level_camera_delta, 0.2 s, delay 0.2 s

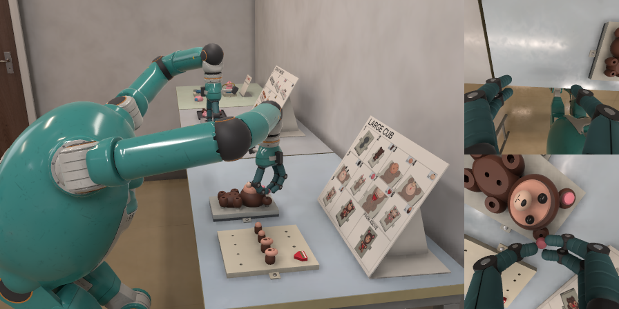R 96 530 1207, 1 100 1, 72 -1 69, 7, tips 0 -14 129, 12 13 131, -12 7 130. L -66 402 1488, 0 100 0, 14 0 -99, 94, tips 0 56 146, 12 -55 147, -12 -55 147. Base. Camera 596, -1 32 95, 100 2 0

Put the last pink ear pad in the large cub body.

R499510501500500500496t500502499i500496498m500500500 L500500500500500500501t500501500i500500500m500500500 B500500500
